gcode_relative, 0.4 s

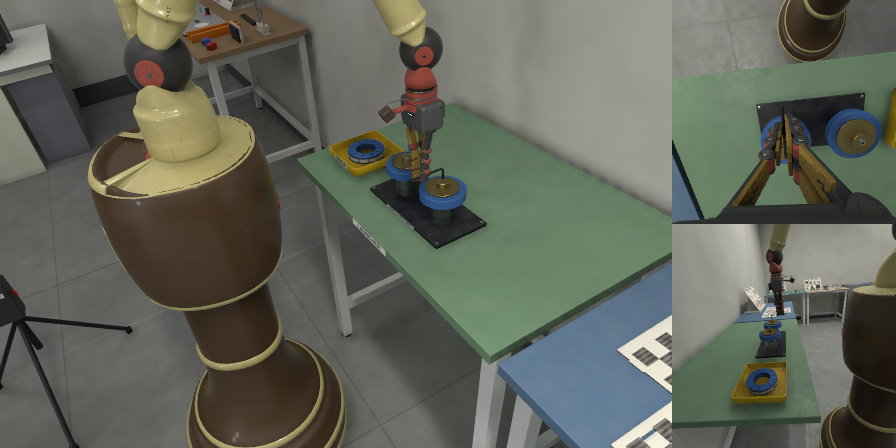R 532 -117 164, 0 -2 -100, -21 98 -2, 4. Base. Camera 220 -1014 782, 9 78 -62, 97 -20 -11

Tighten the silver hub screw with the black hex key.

G91 G1 X1.4 Y25.5 Z-0.8 A0.1 B0.1 C-26.6 S0.0
